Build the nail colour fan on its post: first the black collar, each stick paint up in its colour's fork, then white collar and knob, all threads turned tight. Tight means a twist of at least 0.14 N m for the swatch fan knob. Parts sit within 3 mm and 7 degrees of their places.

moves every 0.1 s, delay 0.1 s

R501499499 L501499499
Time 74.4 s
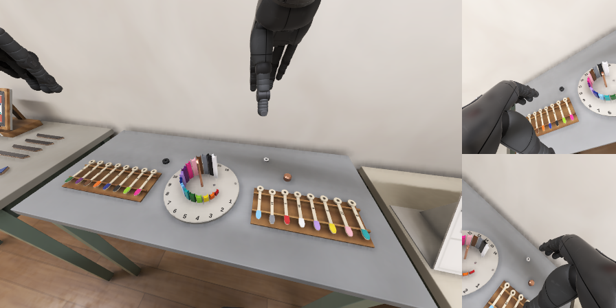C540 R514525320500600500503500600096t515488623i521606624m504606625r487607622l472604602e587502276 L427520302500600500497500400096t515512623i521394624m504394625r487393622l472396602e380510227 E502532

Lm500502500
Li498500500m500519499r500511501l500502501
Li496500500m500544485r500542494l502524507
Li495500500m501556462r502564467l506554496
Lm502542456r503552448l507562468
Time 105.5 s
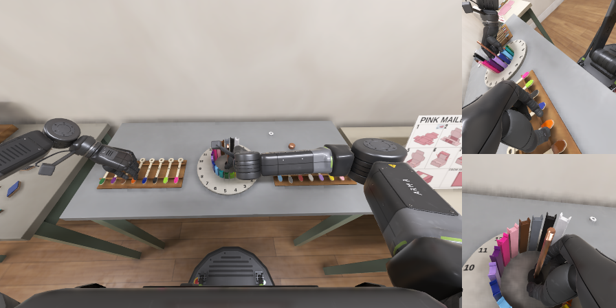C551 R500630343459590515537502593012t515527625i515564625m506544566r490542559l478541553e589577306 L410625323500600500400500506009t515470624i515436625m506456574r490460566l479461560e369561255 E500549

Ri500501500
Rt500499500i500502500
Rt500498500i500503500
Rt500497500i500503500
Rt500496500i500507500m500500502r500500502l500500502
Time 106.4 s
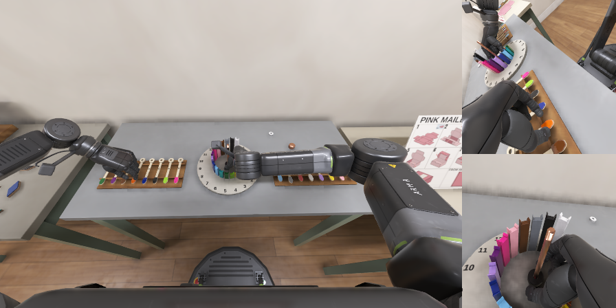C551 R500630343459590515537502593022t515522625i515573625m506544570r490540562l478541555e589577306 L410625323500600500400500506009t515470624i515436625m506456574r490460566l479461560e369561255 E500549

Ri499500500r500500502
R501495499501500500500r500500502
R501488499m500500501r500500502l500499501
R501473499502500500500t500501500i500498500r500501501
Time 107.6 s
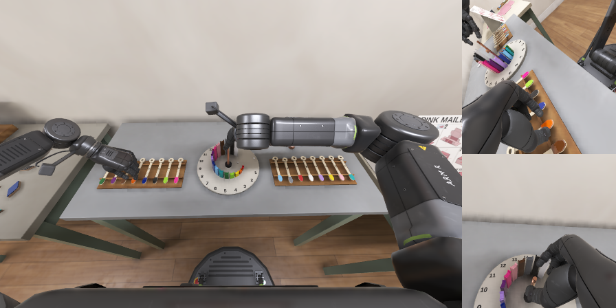C551 R500598343459590516537500593020t515522625i515572625m506543574r490540566l478539560e590561309 L410625323500600499400500506009t515470624i515436625m506456574r490460566l479461560e369561255 E500549

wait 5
R500499499
hold
hold
hold
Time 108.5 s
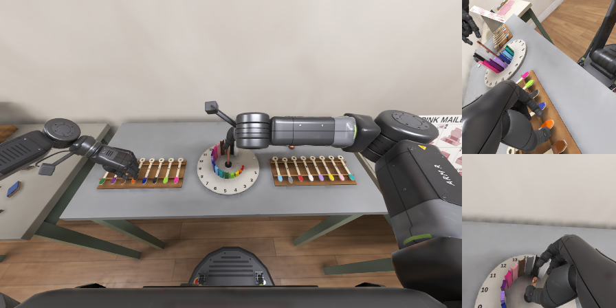C551 R500598343459590516537500593020t515522625i515572625m506543574r490540566l478539560e590560309 L410625323500600500400500506009t515470624i515436625m506456574r490460566l479461560e369561255 E500549

R511501497500502500500t500503500i500497500
R523504494499505498500t500505500i500495500
R541509489497514495500t500505500i500495500e515500493
R552514485495524492500t500504499i500496499r500500499e511500495
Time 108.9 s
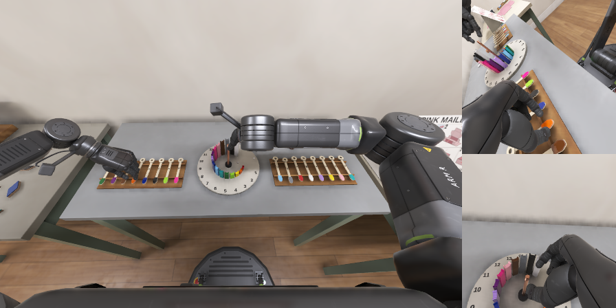C551 R505599342461590517541500591015t515525625i515569626m506543574r490540566l478539560e592561308 L410625323500600499400500506009t515470624i515436625m506456574r490460566l479461560e369561255 E500549

R561518484493532490500t500508498i501492498m500500498r500500497l501500498e509497496
R563519484491535489500t500501500i500498500m499500500r500500499l501500500e507485497
R564519484489536489500t500504499i500496499m500500499l500500499e509472497
R566520485488537490500t501506499i501493499m500500497r500501498l500500498e511465495
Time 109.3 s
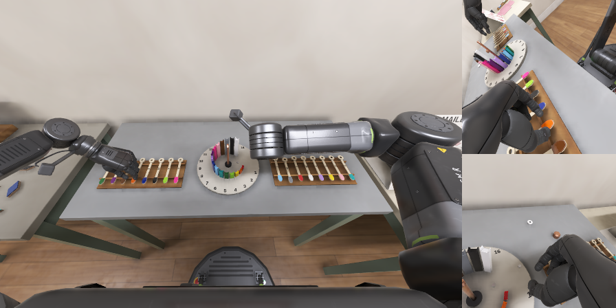C551 R529607336481596520574501567008t515531624i515564625m506543573r490540565l479539559e597559306 L410624323500600500400500506009t515470624i515436625m506456574r490460566l479461560e369561255 E500549

R566521485487537492500t500497501i500502501m500500501r500500501l500500501e514466492
R566521486487537494500e515467489
R566522486487534496500t499494501i499506501m500500502r500500502e518480486
R562523487489529497500m500500501r500500501e524495483
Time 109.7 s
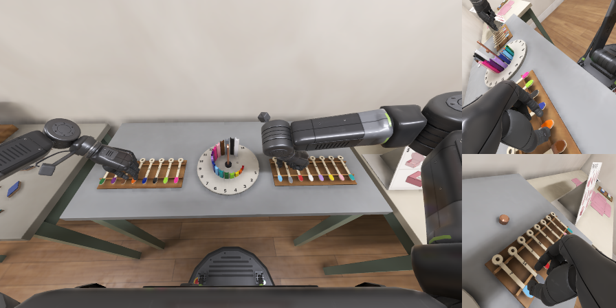C551 R554616330497600509597500525010t515529624i516564626m506543574r490540566l479539559e602547303 L410625323500600500400500506009t515470624i515436625m506456574r490460566l479461560e369561255 E500549

R545523489492519499500
R527519493496509499500
R511513497
hold
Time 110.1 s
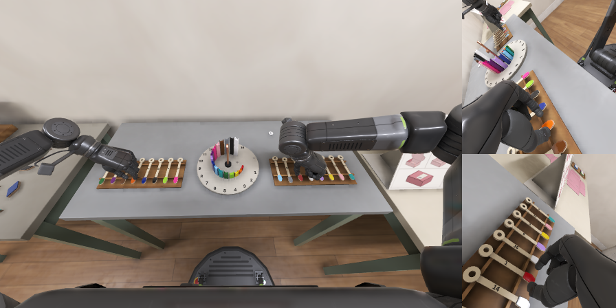C551 R570624327500600500600500503011t515528624i515565625m506543574r490540566l479539560e610547297 L410624323500600500400500506009t515470624i515436625m506456574r490460566l479461560e368561255 E500549

hold
hold
hold
R501504498
R500509498
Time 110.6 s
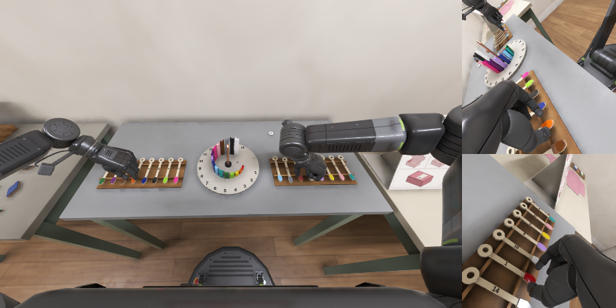C551 R570624327500600500600500503011t515528624i515565625m506543574r490540566l479539560e610547297 L410624323500600500400500506009t515470624i515436625m506456574r490460566l479461560e369561255 E500549

R500512498
R500510499
R501508499
R501505500
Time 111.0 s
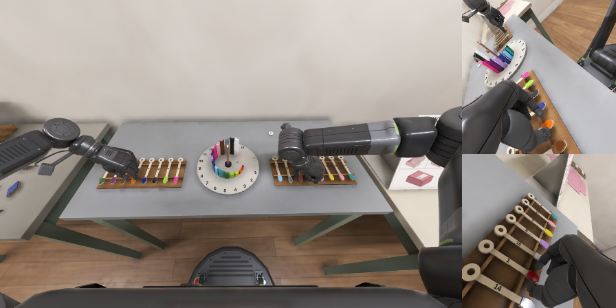C551 R570628326501600500600499503011t515528624i515565625m506543574r490540566l479539560e609550298 L410624323500600500400500506009t515470624i515436625m506456574r490460566l479461560e369561255 E500549

hold
hold
hold
Rt500505500i500496500
hold
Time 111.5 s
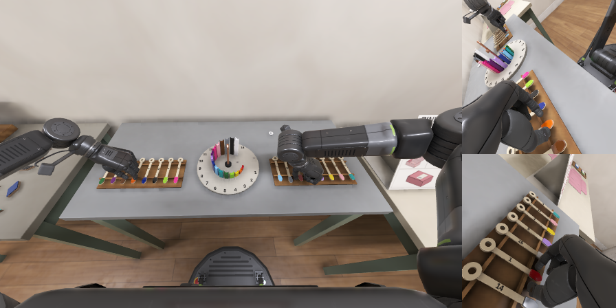C551 R570630326500600500600500503011t515528624i515565625m506543574r490540566l479539560e609550298 L410624323500600500400500506009t515470624i515436625m506456574r490460566l479461560e369561255 E500549

Ri500496500
Rt500504500i500496500
Rt500504500i500496500
Rt500499500i500499500
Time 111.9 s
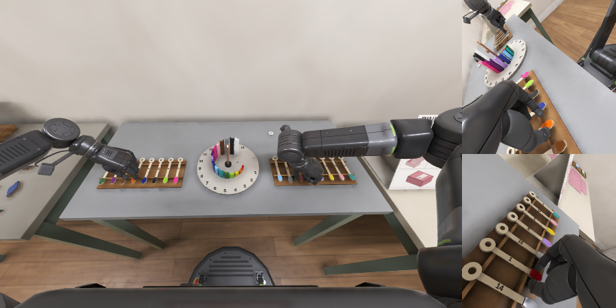C551 R570630326500600500600500503004t515533624i515561626m506543574r490540566l479539560e609550298 L410624323500600500400500506009t515470624i515436625m506456574r490460566l479461560e369561255 E500549

Rt501504498i501495498m500500499r500500499l500500499
Rt501509497i502491497m500500497r500500497l501500497
Rt501512496i502489496
Rm500500497r500500497
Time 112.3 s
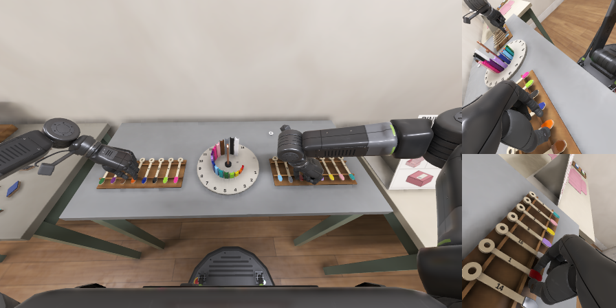C551 R570630326500600500600500503003t515533624i516560625m506543572r490540564l479539558e609550298 L410624323500600500400500506009t515470624i515436625m506456574r490460566l479461560e369561255 E500549

Rm500500497r500500497l501500497
Rm500500497
Rm500500497r500500497
Rm500500497r500500497l500500498
hold
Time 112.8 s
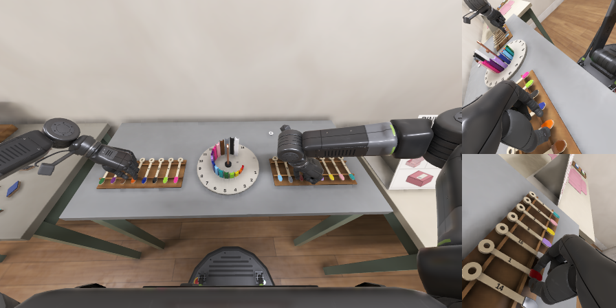C551 R570630326500600500600500503002t515534624i516559625m506544569r490540561l479539555e609550298 L410624323500600500400500506009t515470624i515436625m506456574r490460566l479461560e369561255 E500549

Rm500500497r500501498l501499501
Rl501499501
Rm500500499
Rl501499501
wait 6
R501489499
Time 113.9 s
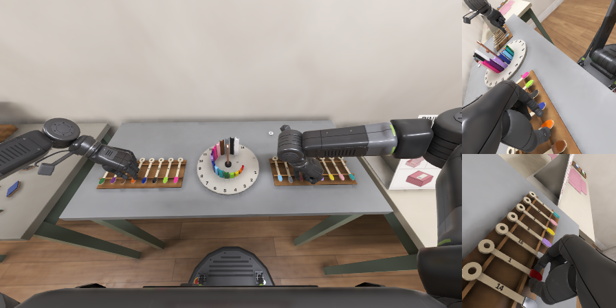C551 R570630326500600500600500503002t515534624i516559625m507544565r491541558l480537555e609550298 L410624323500600500400500506009t515470624i515436625m506456574r490460566l479461560e369561255 E500549

R500477499500499500500
R498457500500490501500e506475492
R494444500500480501500e509466487
R486436502500470500500e508463487
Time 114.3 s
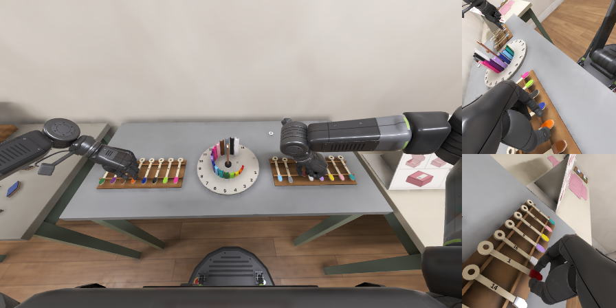C551 R569619327500600500599500511002t515534624i516559625m507544565r491541558l480537555e610547297 L410625323500600499400500506009t515470624i515436625m506456574r490460566l479461560e369561255 E500549

R475440504500464500500e498456490
R461451507500461500500e487460498
R449463510500461500500e479468506
R441479511500461500500e474483514
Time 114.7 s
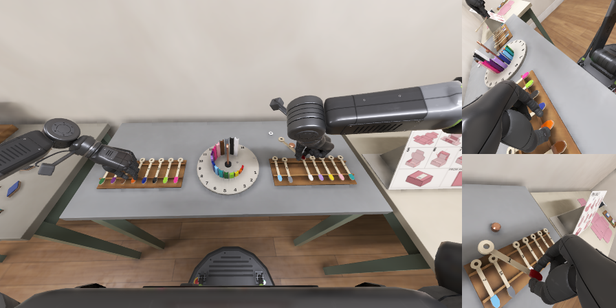C551 R558598329500600500584500555002t515534624i516559625m507544565r491541558l480537555e610530293 L410624323500600500400500506009t515470624i515436625m506456574r490460566l479461560e368561256 E500549

R437490512500461500500e470491518
R436498512500464501500e468497520
R439501512500469501500e469506521
R452503510501479501500
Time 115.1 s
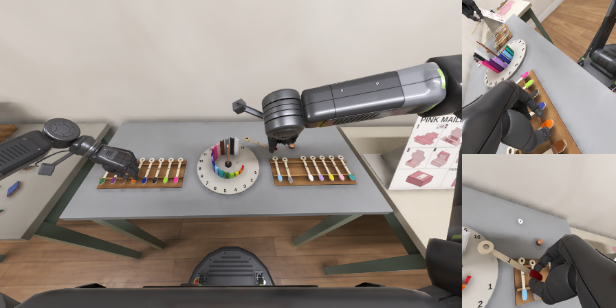C551 R534594333501600499547500588002t515534624i516559625m507544565r491541558l480537555e599525299 L410624323500600500400500506009t515470624i515436625m506456574r490460566l479461560e369561255 E500549

R469506506
R485506502
R495505500
hold
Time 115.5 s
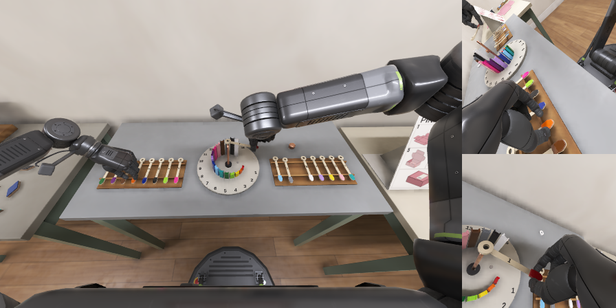C551 R522596335501600500535500594002t515534624i516559625m507544565r491541558l480537555e590528305 L410624323500600499400500506009t515470624i515436625m506456574r490460566l479461560e369561255 E500549

R502501499500500501500
hold
hold
hold
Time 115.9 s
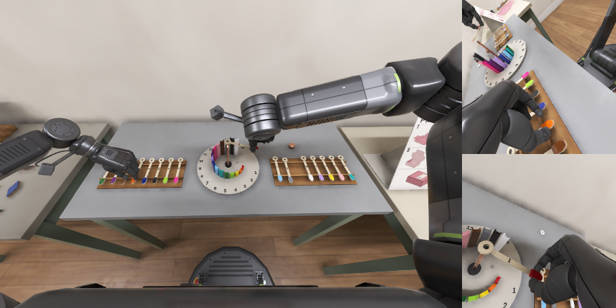C551 R522597335500600500535500594002t515534624i516559625m507544565r491541558l480537555e590528305 L410624323500600500400500506009t515470624i515436625m506456574r490460566l479461560e369561255 E500549

R501502499
R502505499
R502507499
R501506499
R500505499
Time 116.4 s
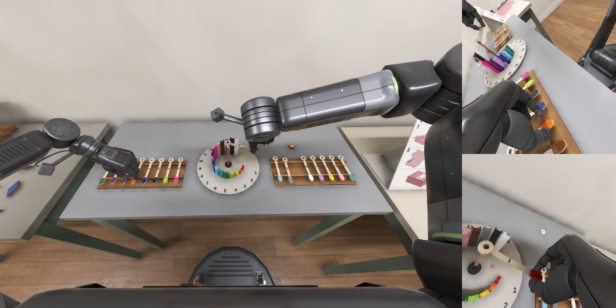C551 R522598335500600500535500594002t515534624i516559625m507544565r491541558l480537555e590530305 L410624323500600500400500506009t515470624i515436625m506456574r490460566l479461560e369561255 E500549

R500504499
R501503500
hold
hold
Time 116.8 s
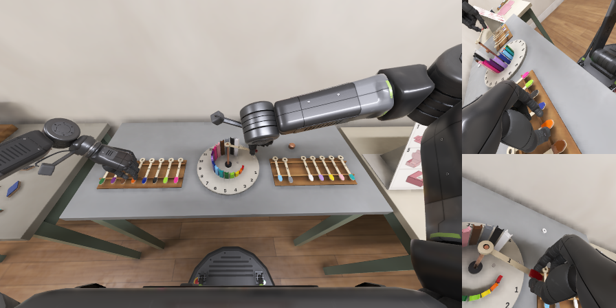C551 R522600336500600500535500594002t515534624i516559625m507544565r491541558l480537555e590531306 L410624323500600500400500506009t515470624i515436625m506456574r490460566l479461560e369561255 E500549

R501499499
hold
R501506499 Lt500502500i500498500
R500518499
R500529498500501500500
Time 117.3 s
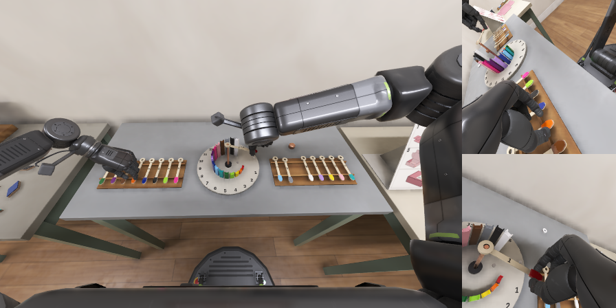C551 R522602336500600500535500594002t515534624i516559625m507544565r491541558l480537555e590531306 L410624323500600500400500506010t515471624i515436625m506456574r490460566l479461560e369561255 E500549

R500533498e491518508
R501534499e492518508 L501501500
R501534499500500500500e492518506 L501506500501499500500
R502536499e493523506 L501512499
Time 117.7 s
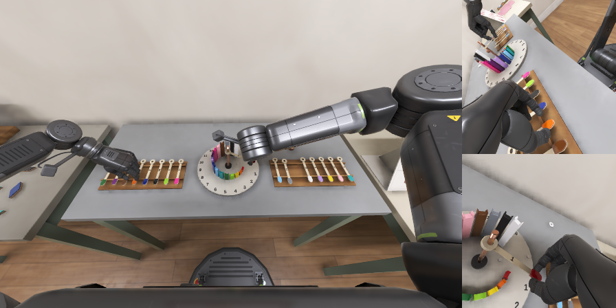C551 R522616336500600500536500593002t515534624i516559625m507544565r491541558l480537555e587538309 L410626323500600500400500506012t515472624i515435625m506456574r490460566l479461560e369561256 E500549

R501531499e494519505 L501509500e501501503
R501527499 L501508500
R502519499 L501505500
R502510499 L501503499
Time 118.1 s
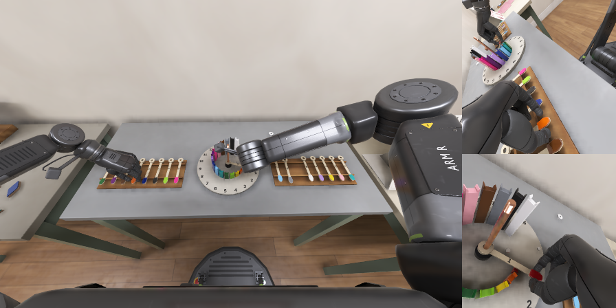C551 R522627335500600500536500593002t515534624i516559625m507544565r491541558l480537555e585546311 L410629323500600500400500505012t515472624i515435625m506456574r490460566l479461560e369562256 E500549

hold
R501500499
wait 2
Rt501505498i501495498l500500501 Lt500495500i500504500
Rt501500500i500499500l500500501
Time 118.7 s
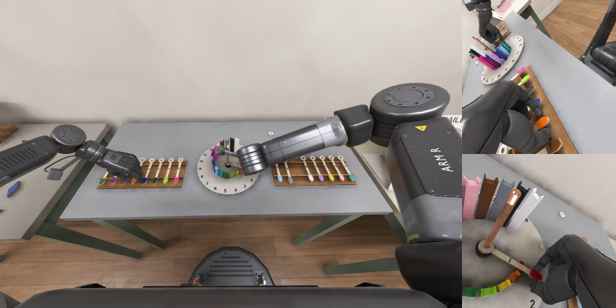C551 R522629335500600500536500593002t515534624i516559625m507544565r491541558l480537555e585548311 L410630323500600500400500505012t515472624i515435625m506456574r490460566l479461560e369562256 E500549

R501499500t500499500i500501500l501500500 Lt500495500
Rt500499500i500502500l501500500 Lt500496500i500504500
Rt500499500 Lt500496500i500504500
Lt500499500i500501500
